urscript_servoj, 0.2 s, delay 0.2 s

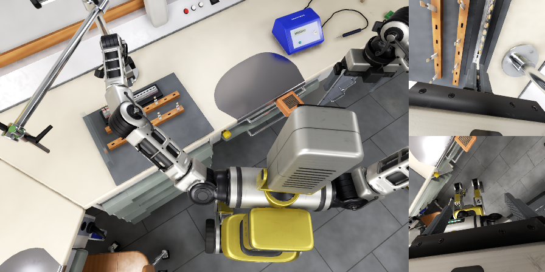R joints 169 28 -123 80 -27 115 -134, 295 -172 427, 0 0 -100, 0 -100 0, 110. L joints -41 132 19 53 -48 87 -72, 469 533 162, -1 0 -100, 83 56 -1, 4. Torso joints 354. Base. Camera -135 212 1033, 40 1 -92, 3 -100 0
servoj([2.9533, 0.4861, -2.1527, 1.3977, -0.4697, 2.0100, -2.3448]) # right
rq_move(0) # right
servoj([-0.7185, 2.3013, 0.3271, 0.9275, -0.8399, 1.5266, -1.2606]) # left
rq_move(246) # left
set_torso([0.354])
set_base([0.000, 0.000, 0.0000])

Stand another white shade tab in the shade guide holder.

servoj([-0.8026, 2.2620, 0.3171, 1.0086, -0.8469, 1.3698, -1.2289]) # left
rq_move(255) # left
set_base([0.000, 0.000, 0.0002])
